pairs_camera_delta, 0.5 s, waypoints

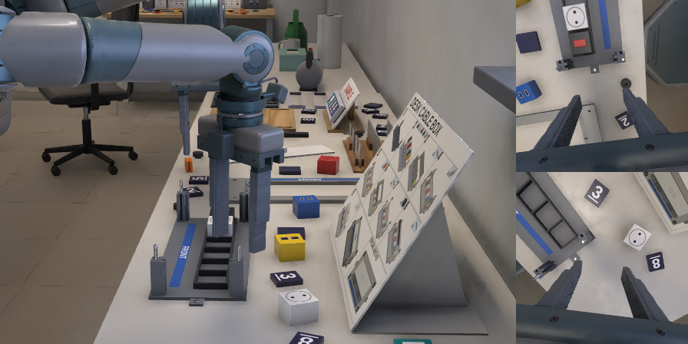R -28 90 1146, -2 95 30, 69 23 -69, 67. L -99 -47 1573, 1 96 28, -100 0 2, 70. Base. Camera 533, 0 -96 -28

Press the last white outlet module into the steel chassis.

R: position x=+88 y=+43 z=+0 rotation rx=-0.8 ry=+19.9 rz=+4.9 | L: position x=-35 y=-71 z=+148 rotation rx=+0.5 ry=-0.1 rz=+0.5 | base forward=+0 left=+0 turn_left=+0.0
